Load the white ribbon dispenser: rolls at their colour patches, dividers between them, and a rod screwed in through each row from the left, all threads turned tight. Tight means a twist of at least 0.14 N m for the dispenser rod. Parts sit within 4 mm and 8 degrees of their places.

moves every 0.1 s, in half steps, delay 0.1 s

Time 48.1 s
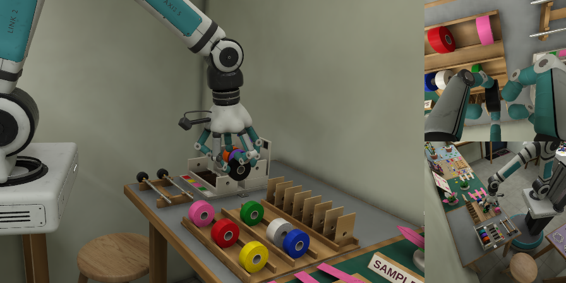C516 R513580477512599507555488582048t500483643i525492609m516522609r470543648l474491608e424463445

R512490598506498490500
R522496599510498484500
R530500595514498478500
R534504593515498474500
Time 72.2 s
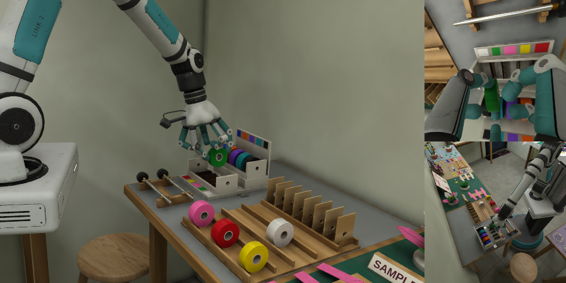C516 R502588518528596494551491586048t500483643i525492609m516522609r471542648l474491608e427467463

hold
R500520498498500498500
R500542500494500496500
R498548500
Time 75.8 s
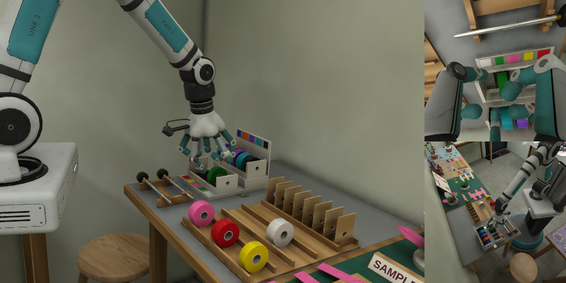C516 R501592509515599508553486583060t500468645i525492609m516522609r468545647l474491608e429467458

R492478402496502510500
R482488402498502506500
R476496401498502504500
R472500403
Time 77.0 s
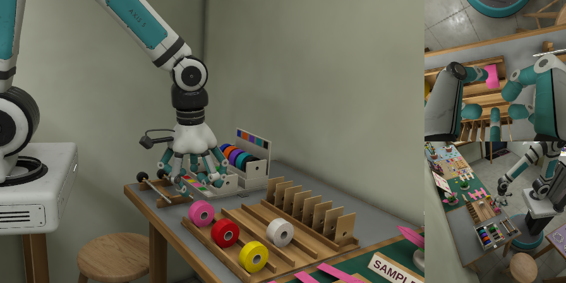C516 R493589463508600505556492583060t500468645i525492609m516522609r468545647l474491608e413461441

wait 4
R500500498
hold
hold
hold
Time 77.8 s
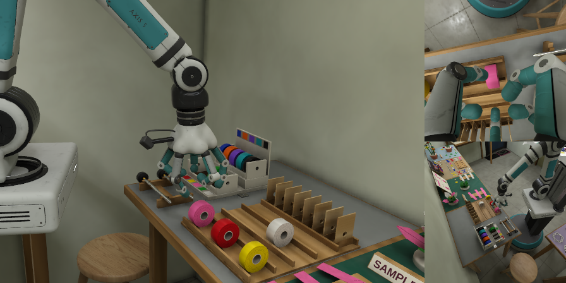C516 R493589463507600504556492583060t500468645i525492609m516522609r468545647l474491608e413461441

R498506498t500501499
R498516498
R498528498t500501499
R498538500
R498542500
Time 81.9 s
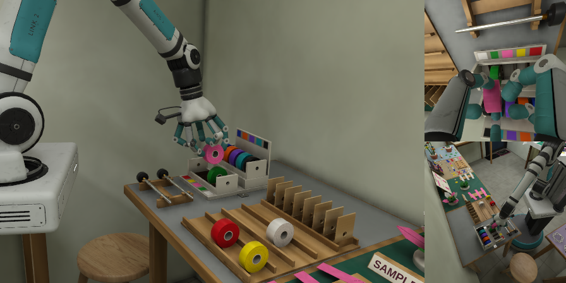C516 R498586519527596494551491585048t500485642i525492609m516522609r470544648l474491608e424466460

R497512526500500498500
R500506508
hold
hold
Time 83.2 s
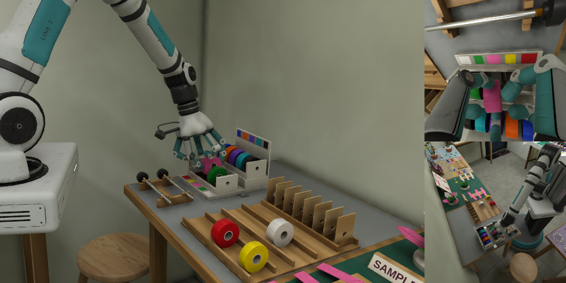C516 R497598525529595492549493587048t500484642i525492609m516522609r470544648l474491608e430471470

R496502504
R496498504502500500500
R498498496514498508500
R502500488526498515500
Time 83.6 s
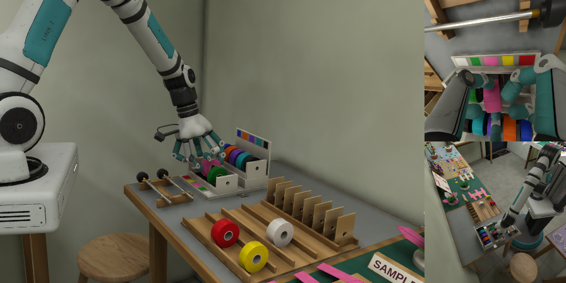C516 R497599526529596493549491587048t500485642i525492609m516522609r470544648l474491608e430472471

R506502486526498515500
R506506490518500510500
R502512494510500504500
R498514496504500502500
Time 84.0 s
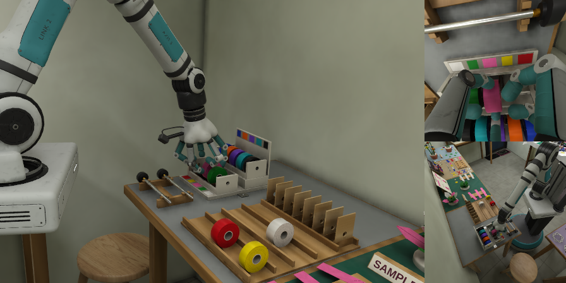C516 R498601524519598509550483585048t500484642i525492609m516522609r470544648l474491608e432470466

R498508496
hold
hold
Rt500496499r500500501
Rt500495501r498501499
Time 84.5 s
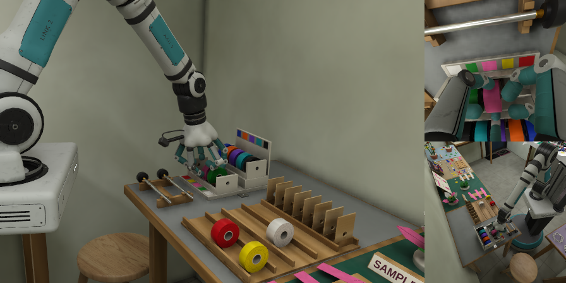C516 R498603524519598509550482585047t500485641i525492609m516522609r470544648l474491608e433471467

Rt500495500r497501499
Rt500495500r496501499
Rt500495500r499500499
Rt500495500
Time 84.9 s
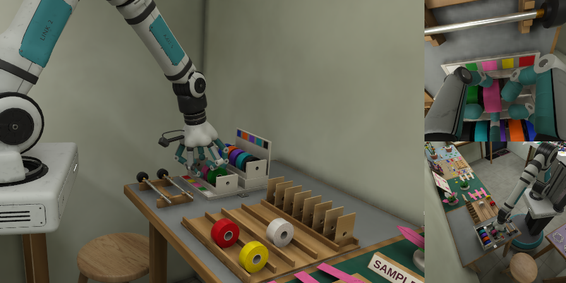C516 R498603524519598509550482585053t500479641i525492609m516522609r467545647l474491608e433471467

Rt500495500
Rt500495500
hold
Rt500499499
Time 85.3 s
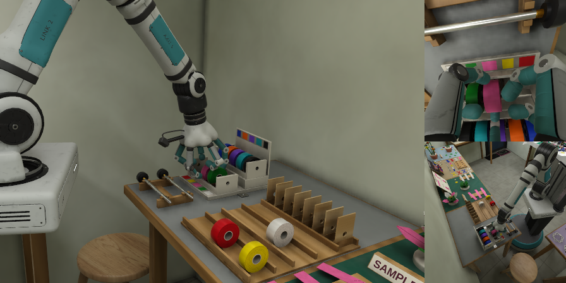C516 R498603524519598509550482585057t500473641i525492609m516522609r468544647l474491608e433471467

hold
Rt500501499
R498496498t500499501
R496488496t500499502
R496478494t500498503
R496464486500502500500t500498502
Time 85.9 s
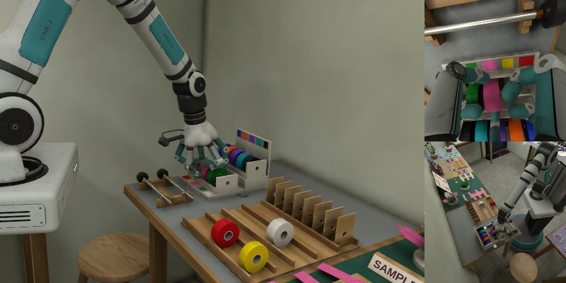C516 R498602524519598509550482585057t500472641i525492609m516522609r468544647l474491608e432470466

R497454472498502502500t500497502
R505454444498502506500t500498502
R514464418496502512500
R520472406496504514500t500499501
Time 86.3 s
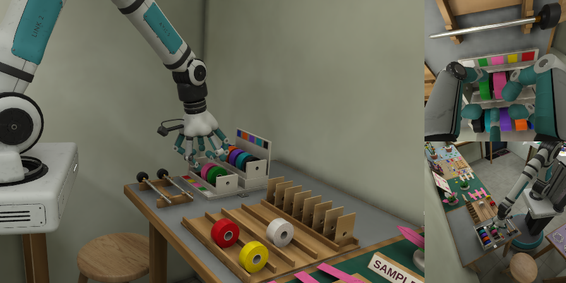C516 R498593517517598508551484584059t500469644i525492609m516522609r468544647l474491608e428467460

R524476405496504512500
R530482405496502508500
R538488407498502506500
R544494409
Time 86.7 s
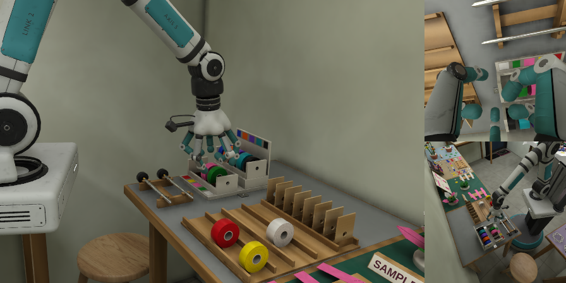C516 R504589497509599505554491584060t500468645i525492609m516522609r468544647l474491608e428465453

R548500411498500500500
R550502411
R550502411
R550500411
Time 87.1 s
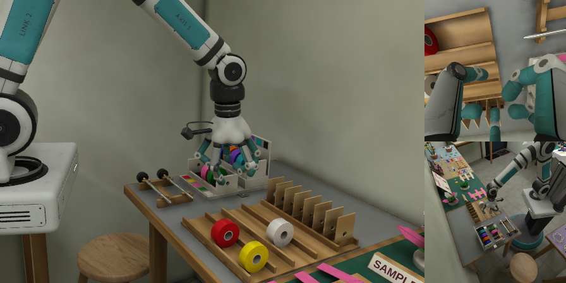C516 R514588478507600505554492583060t500468645i525492609m516522609r468544647l474491608e432466448

R550500411
R548502413
R548502415
R542500423
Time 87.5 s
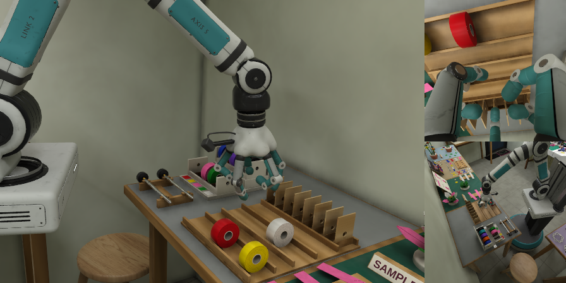C516 R526589459507600505554492583060t500468645i525492609m516522609r468544647l474491608e439468444

R535500437
R523500457
R513498474
R504496488
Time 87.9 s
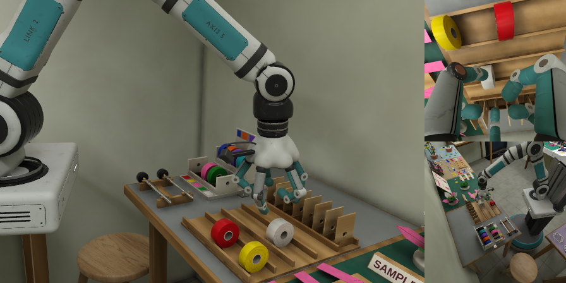C516 R534589446507600505554492584060t500468645i525492609m516522609r468544647l474491608e444471440

R500498496
hold
hold
hold
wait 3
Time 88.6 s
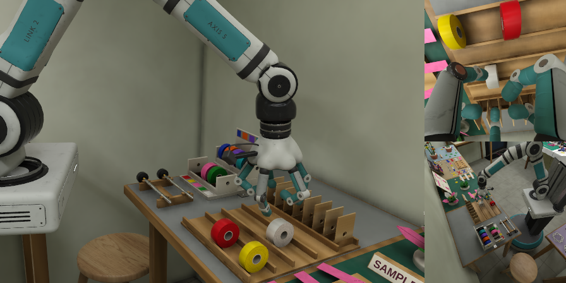C516 R535589445507600504555492583060t500468645i525492609m516522609r468544647l474491608e445471439

R498498500
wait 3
R498506498t500502499
R498516498
R498528498
R498538498500502500500
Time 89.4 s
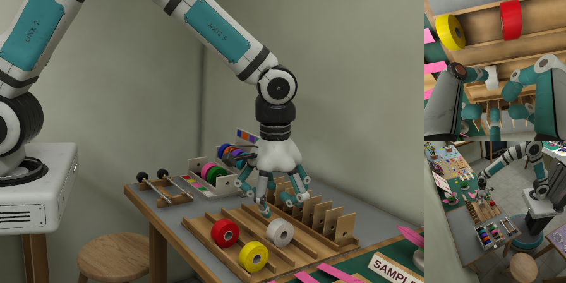C516 R535591445507600504555492583059t500469644i525492609m516522609r468544647l474491608e446471439

R498542498
R498540498
R498532500
R498522500
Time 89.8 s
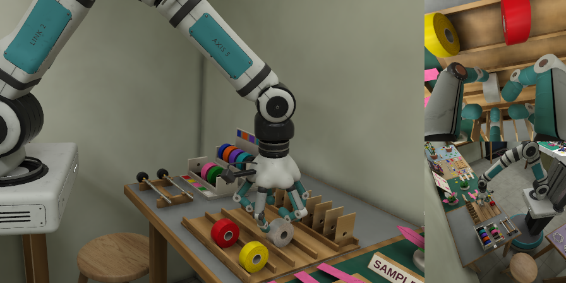C516 R535600444507600504555493583059t500470644i525492609m516522609r468544647l474491608e450474440

R496510498502502500500
hold
hold
hold
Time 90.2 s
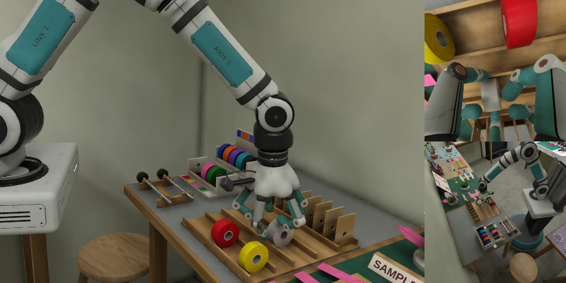C516 R534603444507600505556492582059t500470644i525492609m516522609r468544647l474491608e452475439

R500498500t500504501r504495500
Rr503496500
Rt500504501r503496500
Rt500506500r503496500
Rt500507499
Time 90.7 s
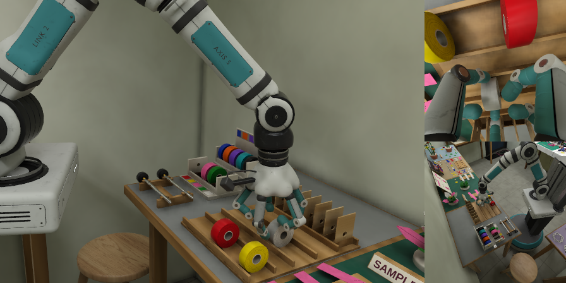C516 R535603445507600505556492582054t500473645i525492609m516522609r470541647l474491608e452475439

Rt500507498r503496500
Rt500508496
Rt500509496
Rt500509496
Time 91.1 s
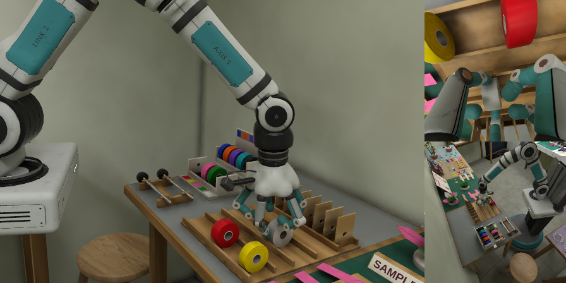C516 R535603445507600505556492582049t500480644i525492609m516522609r471540647l474491608e452475439

Rt500507497
Rt500502498
Rt500498500
R498496498
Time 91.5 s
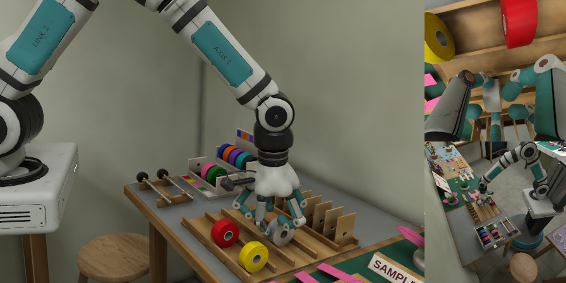C516 R535603445507600505556492582048t500483643i525492609m516522609r470543648l474491608e452475439

R498488498
R498474498t500502498
R498450498t500504498
R496432502t500505498
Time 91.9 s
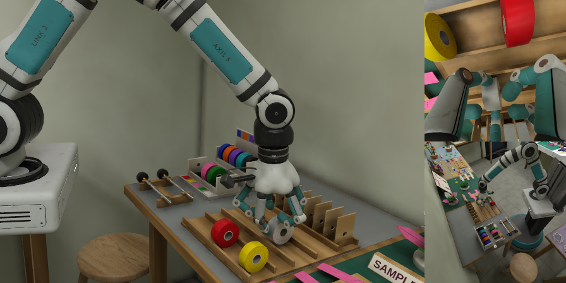C516 R535601444507600505556492582049t500480644i525492609m516522609r471541648l474491608e450474439

R488430520500500498500t500505498
R479440546t500503498
R468462571502500498500t500502499
R462484589502500496500
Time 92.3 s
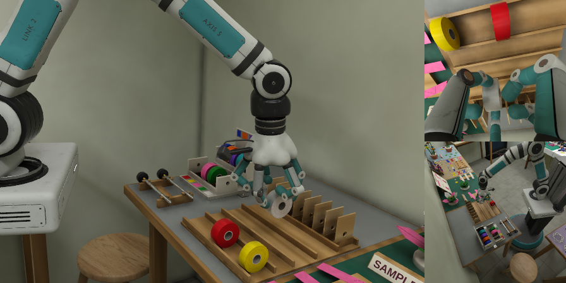C516 R532587449508600505556491582048t500481643i525492609m516522609r471541648l474491608e441469441

R460496597502500496500
R460498599
R460496597504498498500
R458496595504498496500
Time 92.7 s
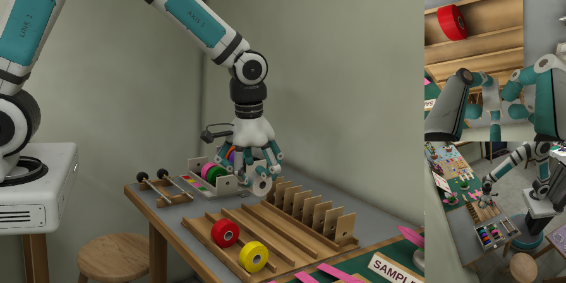C516 R525585467511599506556489582049t500481644i525492609m516522609r471541648l474491608e434467446

R458496595504500494500
R456498595
R454498595504498496500
R452500589504496494500
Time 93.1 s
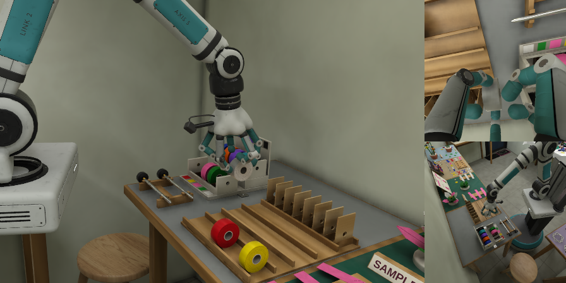C516 R515585491514599507555486582049t500481644i525492609m516522609r471541648l474491608e430466451

R458506577504498494500
R469512561502498494500
R483516540
R494514520
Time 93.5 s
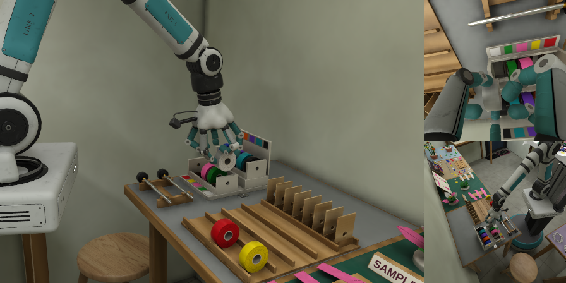C516 R506586508518598509553482583049t500480644i525492609m516522609r471541648l474491608e427465455

R500508508
R500502500502500500500
hold
hold
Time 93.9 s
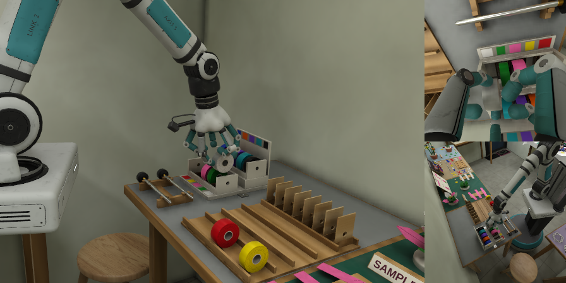C516 R505589512518598509552482583049t500480644i525492609m516522609r471541648l474491608e428466457

hold
hold
hold
R500496496
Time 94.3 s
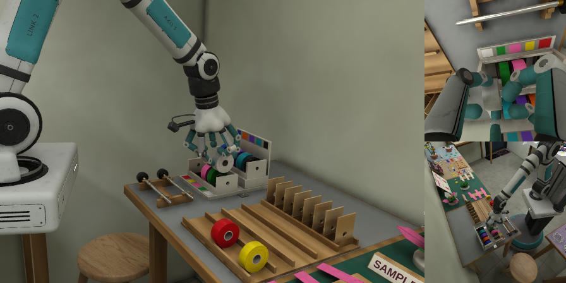C516 R505589511518598510552482583049t500481644i525492609m516522609r471541648l474491608e428466457

hold
hold
R498498498
hold
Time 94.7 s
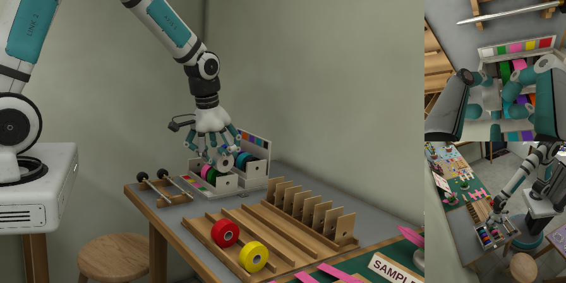C516 R506589511518598510552482583049t500481644i525492609m516522609r471541648l474491608e428466457

R498506500
R500518502500502500500
R504526498498502498500
R504528494
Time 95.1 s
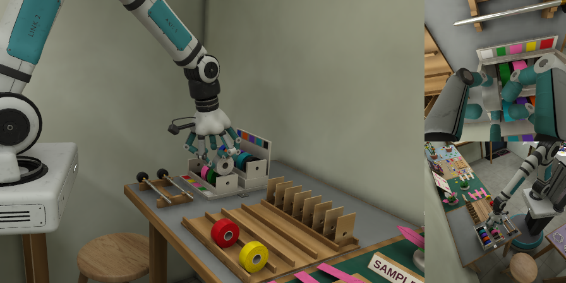C516 R506591512518598509553482583049t500480644i525492609m516522609r471541648l474491608e429467458

R502526492
R502524492
R500524494
R498524498
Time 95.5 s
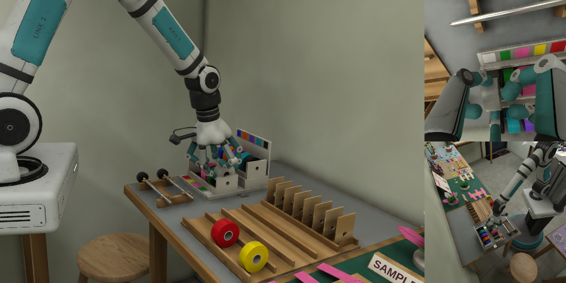C516 R507597510519598509553482583048t500481644i525492609m516522609r471541648l474491608e433468460

R496520498
R496514500
R498506500
hold
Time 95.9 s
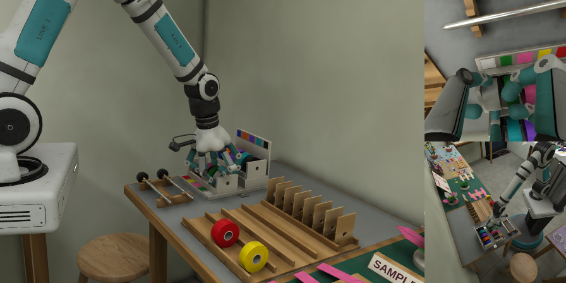C516 R506602511519598509553482583049t500480644i525492609m516522609r471541648l474491608e435470461

hold
hold
Rt500495500r497504500
Rr497503499
Rt500495500
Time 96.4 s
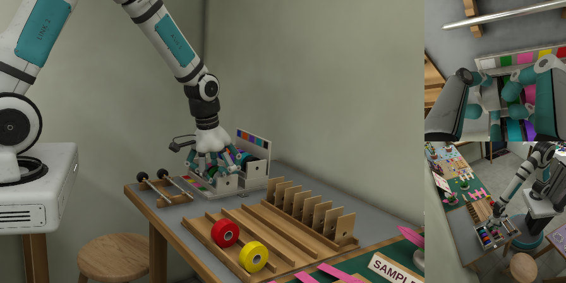C516 R507602511519598509553482583051t500478644i525492609m516522609r470542648l474491608e435470462

Rt500495500r497503499
R498500498t500495500r499501500
Rt500495500
Rt500497499
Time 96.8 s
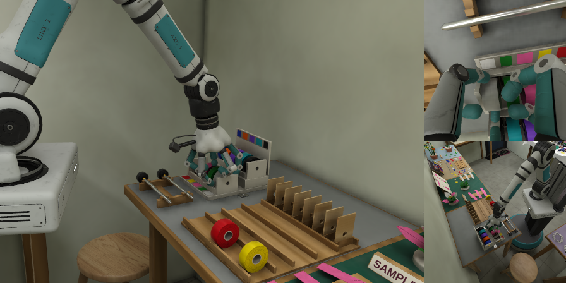C516 R507602511519598509553482583058t500472644i525492609m516522609r468545647l474491608e435470462

Rt500499500
hold
hold
R498488496t500498501
R496474494t500498501
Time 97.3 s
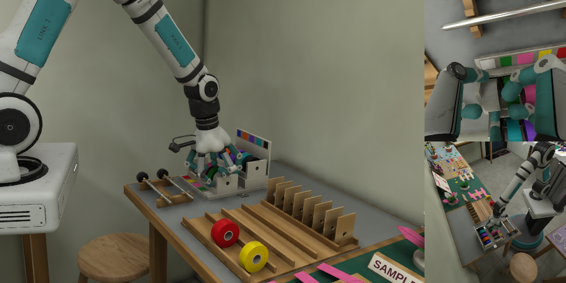C516 R506602511519598509553482583059t500470644i525492609m516522609r468545647l474491608e435470462

R490458486500500504500
R489448474498500506500
R487446446496500512500
R486454420494500518500
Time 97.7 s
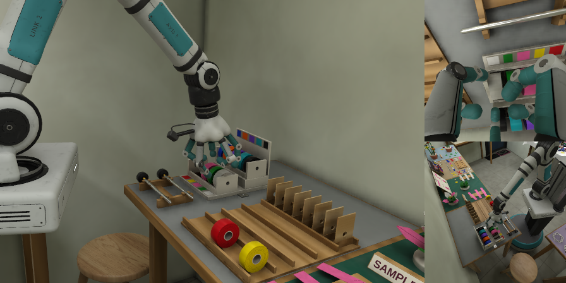C516 R505593506516598508554485583060t500469644i525492609m516522609r468545647l474491608e431467458

R490470404496500514500
R496488398498500508500
R500498394
R502500394
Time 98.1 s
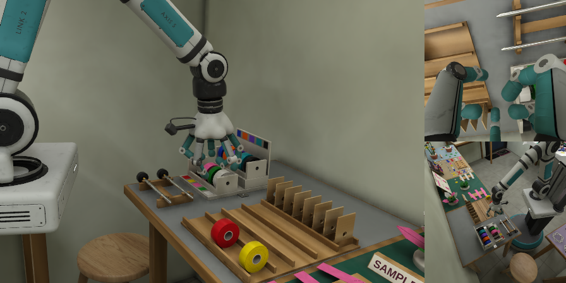C516 R503588486507600505555491583060t500468644i525492609m516522609r468545647l474491608e425464449

R502500394
R502502394
R502502394
R504502396
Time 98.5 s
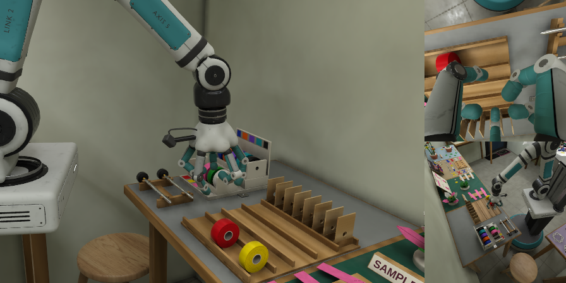C516 R505589463507600506554491583060t500468644i525492609m516522609r468545647l474491608e422463443

R502502408
R502502422
R501500446
R501500466
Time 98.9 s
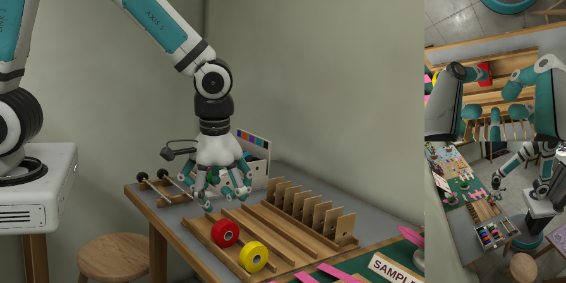C516 R506589445507600506555491583060t500468644i525492609m516522609r468545647l474491608e422463439

R498498484
hold
hold
R500500500
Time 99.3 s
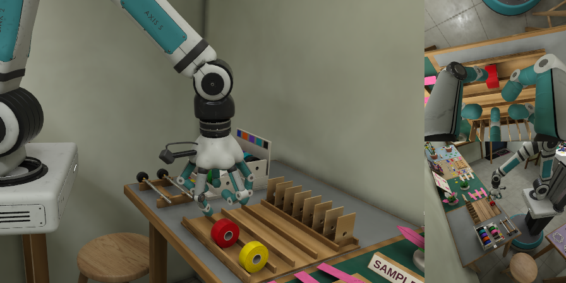C516 R506589442507600505555492583060t500468644i525492609m516522609r468545647l474491608e422463438

Rt500501499
R500508498
R498516498
R498530500498502500500
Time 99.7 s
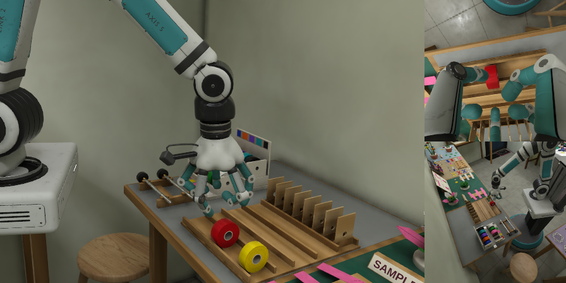C516 R506590442507600505555492583059t500469644i525492609m516522609r468545647l474491608e423463438

R500538500
R498544500
R498542500
R498532500
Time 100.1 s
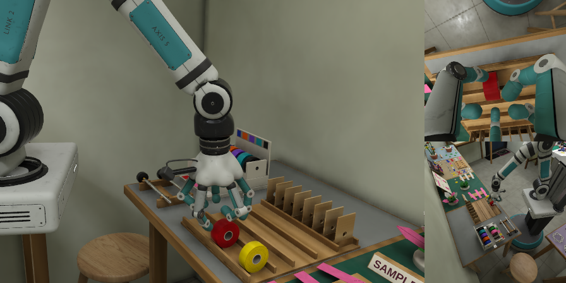C516 R506599442507600504555493583059t500470643i525492609m516522609r468545647l474491608e428464439

R498522500
R498510498
hold
hold
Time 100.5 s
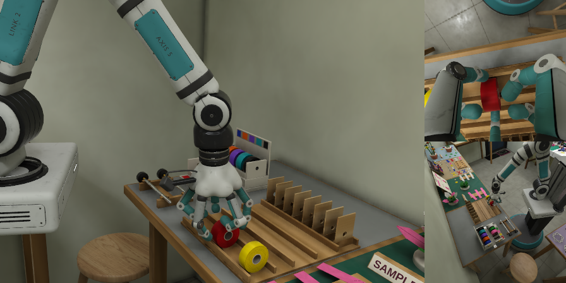C516 R506603442507600504555493583059t500470643i525492609m516522609r468545647l474491608e433466439

hold
Rt500503502r503495500
hold
Rt500503502
Rt500506500r503496500
